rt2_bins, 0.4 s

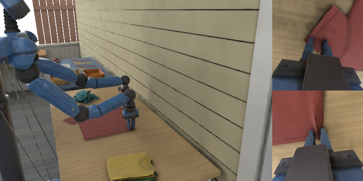R 627 -144 15, 1 0 -100, 100 1 1, 18. L 705 176 15, 0 0 -100, -100 -1 0, 25. Base. Camera 158 -1468 753, 34 88 -33, 93 -37 -3

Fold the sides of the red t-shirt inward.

0 123 128 127 128 128 128 233 123 128 128 127 128 128 225 128 128 128
